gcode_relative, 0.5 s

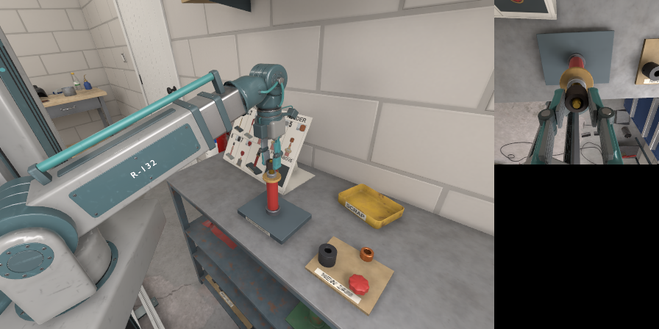R 468 290 1012, 0 0 -100, 64 -77 0, 29. Base. Camera 404 -276 1336, -1 87 -50, 100 -4 -9

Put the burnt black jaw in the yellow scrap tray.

G91 G1 X69.0 Y-0.8 Z38.5 A0.0 B0.0 C0.0 S0.5
